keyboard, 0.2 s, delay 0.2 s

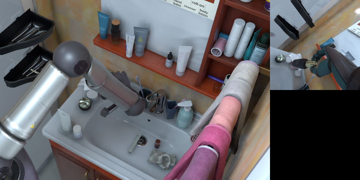R -32 1143 872, -1 87 50, -50 -44 75, 21, tips 15 28 124, 25 64 126, 6 64 125, -10 43 56, -22 41 51. Camera 1542, 3 80 60, 100 -4 0

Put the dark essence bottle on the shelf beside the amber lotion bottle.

> a10 r39 w20 x15
